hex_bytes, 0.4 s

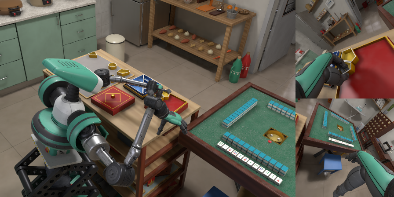R 164 935 1050, 0 100 1, 96 0 27, 96, tips 15 -12 123, 21 106 124, 4 106 125, -13 107 122, -28 104 102. L 137 1131 1582, 7 98 19, -30 20 -93, 0, tips 14 -40 124, 24 -54 125, 6 -54 125, -10 -43 56, -22 -41 51. Base. Camera 1194, 4 58 81, 100 -6 0

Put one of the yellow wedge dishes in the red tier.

800800800800800800000800800800800800800800800800800800800800800800800800800800800800E108018B282280A77C81580377781C80181C81E7F8803812800800800
